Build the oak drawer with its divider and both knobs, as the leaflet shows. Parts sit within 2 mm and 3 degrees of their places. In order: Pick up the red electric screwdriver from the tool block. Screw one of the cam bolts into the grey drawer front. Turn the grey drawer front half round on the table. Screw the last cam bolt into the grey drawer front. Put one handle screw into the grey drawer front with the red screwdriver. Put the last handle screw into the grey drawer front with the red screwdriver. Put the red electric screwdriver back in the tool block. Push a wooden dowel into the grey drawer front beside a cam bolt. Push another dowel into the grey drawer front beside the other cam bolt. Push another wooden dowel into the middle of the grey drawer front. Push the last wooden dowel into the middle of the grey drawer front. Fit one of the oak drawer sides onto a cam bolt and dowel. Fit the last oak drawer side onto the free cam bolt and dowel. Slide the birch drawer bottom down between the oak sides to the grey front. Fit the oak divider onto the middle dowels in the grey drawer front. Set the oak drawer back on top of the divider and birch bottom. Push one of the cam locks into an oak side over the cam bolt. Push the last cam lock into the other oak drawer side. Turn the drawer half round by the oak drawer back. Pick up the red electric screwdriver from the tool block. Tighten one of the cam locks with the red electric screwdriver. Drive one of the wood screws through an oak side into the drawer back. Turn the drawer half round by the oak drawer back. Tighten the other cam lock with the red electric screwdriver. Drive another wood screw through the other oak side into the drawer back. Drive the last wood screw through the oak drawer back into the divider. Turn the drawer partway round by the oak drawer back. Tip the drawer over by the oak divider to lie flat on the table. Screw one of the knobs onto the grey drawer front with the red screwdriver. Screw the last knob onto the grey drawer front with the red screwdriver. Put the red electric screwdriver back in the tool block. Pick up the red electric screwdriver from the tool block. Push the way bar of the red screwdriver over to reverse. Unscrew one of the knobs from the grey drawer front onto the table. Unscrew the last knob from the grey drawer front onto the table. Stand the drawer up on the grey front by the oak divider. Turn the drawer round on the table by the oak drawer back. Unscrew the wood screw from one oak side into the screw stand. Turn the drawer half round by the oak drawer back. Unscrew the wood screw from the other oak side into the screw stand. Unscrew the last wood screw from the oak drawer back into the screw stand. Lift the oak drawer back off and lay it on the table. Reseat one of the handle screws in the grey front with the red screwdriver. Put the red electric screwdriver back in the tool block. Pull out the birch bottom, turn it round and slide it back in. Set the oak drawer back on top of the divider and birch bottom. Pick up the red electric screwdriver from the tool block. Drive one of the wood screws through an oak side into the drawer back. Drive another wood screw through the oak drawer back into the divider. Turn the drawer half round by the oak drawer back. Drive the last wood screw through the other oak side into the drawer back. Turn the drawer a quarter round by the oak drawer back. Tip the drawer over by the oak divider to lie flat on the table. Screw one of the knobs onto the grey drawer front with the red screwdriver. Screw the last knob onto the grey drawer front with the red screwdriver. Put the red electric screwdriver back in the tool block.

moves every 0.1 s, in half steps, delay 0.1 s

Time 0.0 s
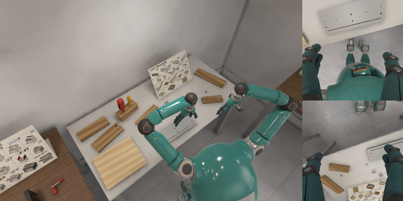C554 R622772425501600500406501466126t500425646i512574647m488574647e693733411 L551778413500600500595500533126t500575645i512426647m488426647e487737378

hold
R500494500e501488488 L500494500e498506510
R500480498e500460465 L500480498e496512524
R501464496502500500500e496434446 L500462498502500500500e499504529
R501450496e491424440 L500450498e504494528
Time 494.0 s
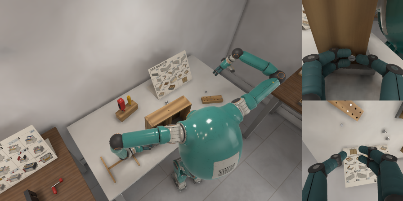C554 R623774519468593517425486435024t500479646i512521647m488520647e701736467 L491842409582513556556500417010t500515629i512489630m488488631e445760367

Lt500501500i500493501m500497500
hold
hold
Li500498501
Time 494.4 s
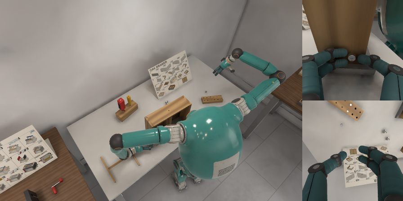C554 R623774519468593517425486435024t500479646i512521647m488520647e701736467 L491842409582513556556500417019t500518629i512481630m488483631e445760367

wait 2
Li500499502
Li500500502
L496500499
L493498496
L488498491i500501500
L481498485i500502499
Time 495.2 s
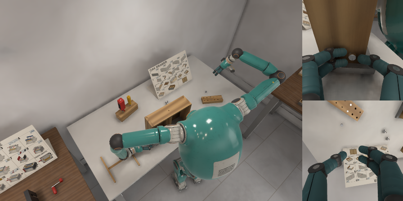C554 R623774519468593517425486435024t500479646i512521647m488520647e701736467 L490842409582513556556500417019t500518629i512481632m488483631e445760367

L482498488
L488498491
L493500496
hold
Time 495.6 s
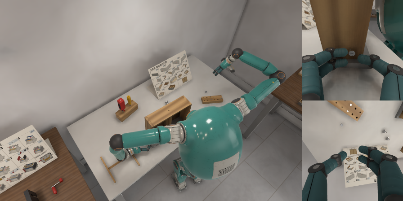C554 R623774519468593517425486435024t500479646i512521647m488520647e701736467 L487841406582514555556500417018t500518629i512483631m488483631e445759366

hold
hold
L501500506
L501502513
L502504519
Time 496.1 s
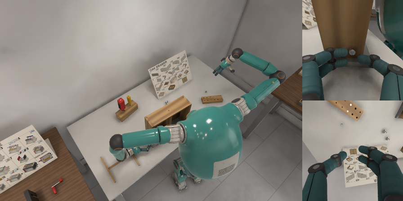C554 R623774519468593517425486435024t500479646i512521647m488520647e701736467 L486842406582514555556500417018t500518629i512483631m488483631e445759366

L501506523
L501506521
L500504516
L500502508
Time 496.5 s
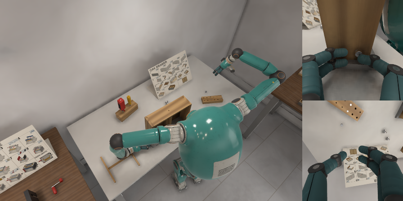C554 R623774519468593517425486435024t500479646i512521647m488520647e701736467 L487843411582513555556500417018t500518629i512483631m488483631e445761368

hold
hold
L502500500
L503500503
L505500503
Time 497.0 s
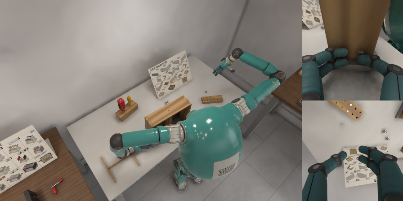C554 R623774519468593517425486435024t500479646i512521647m488520647e701736467 L487843412582514555556500417018t500518629i512483631m488483631e445761368

L507500506t500501501
L507500506
L507500504
hold
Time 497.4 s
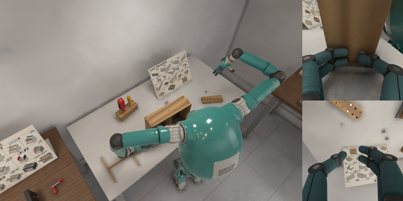C554 R623774519468593517425486435024t500479646i512521647m488520647e701736467 L488843413582513555556500417018t500518629i512483631m488483631e445761368

hold
L500500500t500501501
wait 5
L495500497
L486498491t500501502
L475488482t500500501
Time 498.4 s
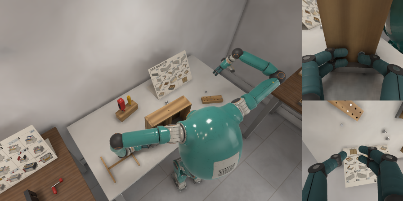C554 R623774519468593517425486435024t500479646i512521647m488520647e701736467 L488843413582513555556500417018t500518629i512483631m488483631e445761368

L466476478t500499500
L464460477t500499499
L470448481
L479454485
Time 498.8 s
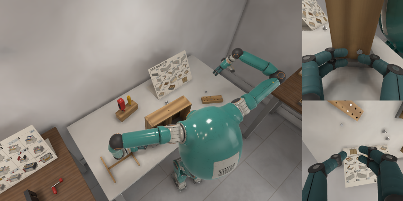C554 R623774519468593517425486435024t500479646i512521647m488520647e701736467 L482839409582514556556500417018t500518631i512483631m488483631e445757365

L486468491
L493484496
hold
hold
